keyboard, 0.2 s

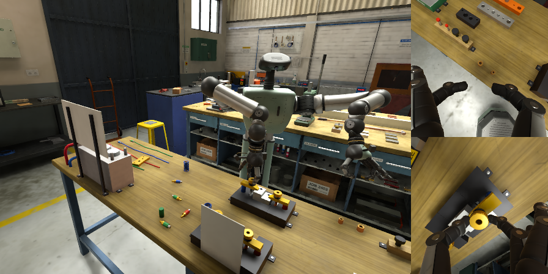R 229 530 862, 0 100 -2, -21 1 98, 29, tips 0 -25 144, 23 97 134, 0 21 146, -23 94 136. L 662 466 774, -4 82 -56, -100 0 8, 39, tips 0 30 129, 23 -101 131, 0 -28 131, -23 -103 129. Base. Camera 655, 1 35 94, 100 -2 0

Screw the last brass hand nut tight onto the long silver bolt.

R> r1 w1 e24 x15 thumb 0 -3 2 index 0 -5 3 middle 0 3 2 ring 0 -3 2
